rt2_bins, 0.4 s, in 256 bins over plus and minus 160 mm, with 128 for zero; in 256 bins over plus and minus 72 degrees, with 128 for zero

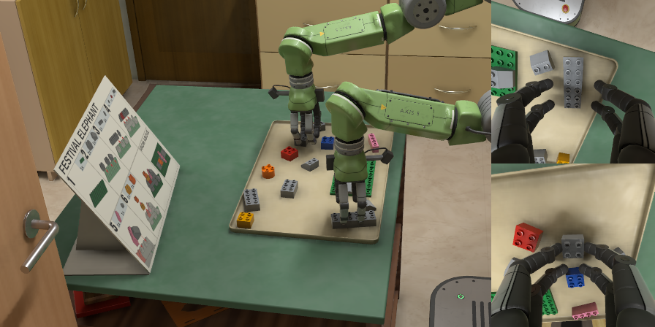R 566 -77 792, -7 0 -100, -8 -100 0, 28, tips 19 -22 147, 18 22 147, -18 16 146, -18 -16 146. L 419 250 808, 0 0 -100, -23 97 0, 59, tips 18 38 146, 18 -37 146, -18 -37 147, -18 38 147. Base. Camera 264 1584 1762, 23 -82 -53, -97 -23 -7

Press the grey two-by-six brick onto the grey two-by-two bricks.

0 87 153 156 128 128 131 234 128 147 118 128 103 113 128 105 115 128 150 115 128 128 128 128 128 128 134 128 128 128 128 128 128 128 128 128 128 128 128 128 128 128
